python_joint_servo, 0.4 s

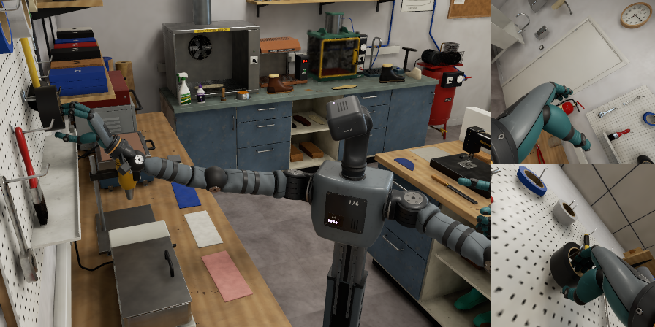R joints 102 54 -41 24 -113 -20 142, 515 -692 711, 59 -80 13, -10 9 99, 40, tips 15 18 124, 21 73 125, 4 74 125, -12 78 121, -28 77 109. L joints 76 58 6 90 -88 82 -93, 424 299 681, 34 -94 7, -94 -33 6, 96, tips 15 12 123, 21 -106 124, 4 -106 125, -13 -107 122, -28 -104 102. Torso joints 847. Camera 1285 204 1103, -82 -38 -43, -42 91 0
right.servo_j([1.789, 0.937, -0.718, 0.427, -1.979, -0.352, 2.483])
right.gripper.move(0.040)
right.move_thumb(0.015, 0.018, 0.124)
right.move_index(0.021, 0.073, 0.125)
right.move_middle(0.004, 0.074, 0.125)
right.move_ring(-0.012, 0.078, 0.121)
right.move_little(-0.028, 0.077, 0.109)
left.servo_j([1.318, 1.016, 0.097, 1.569, -1.528, 1.434, -1.620])
left.gripper.move(0.096)
left.move_thumb(0.015, 0.012, 0.123)
left.move_index(0.021, -0.106, 0.124)
left.move_middle(0.004, -0.106, 0.125)
left.move_ring(-0.013, -0.107, 0.122)
left.move_little(-0.028, -0.104, 0.102)
torso.move(0.847)

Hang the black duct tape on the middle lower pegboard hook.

right.servo_j([1.741, 0.949, -0.653, 0.489, -1.926, -0.336, 2.398])
right.gripper.move(0.042)
right.move_index(0.021, 0.074, 0.125)
right.move_middle(0.004, 0.075, 0.125)
right.move_ring(-0.012, 0.076, 0.122)
right.move_little(-0.028, 0.078, 0.109)
